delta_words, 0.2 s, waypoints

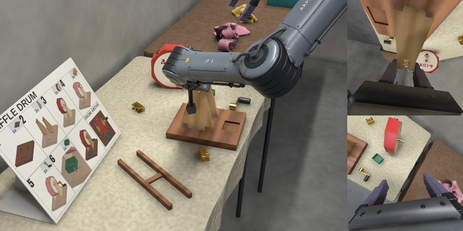R 243 525 1548, -46 88 9, -29 -24 93, 94. L 80 640 1162, 25 59 77, -95 0 30, 43. Base. Camera 814, 0 54 84, 100 0 0

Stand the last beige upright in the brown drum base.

R right 0 L left 6 down 8 near 18 tipaway 5 tipright 1 close 10 B500500500
